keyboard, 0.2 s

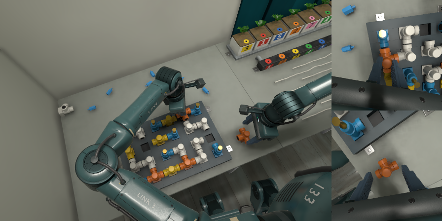R 249 729 260, -22 98 0, -2 0 100, 64. L 19 711 347, 20 98 1, 0 1 -100, 20. Base. Camera 798, -6 90 44, 100 6 0

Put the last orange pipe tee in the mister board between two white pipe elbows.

R> f7 x36 L> f7 x3
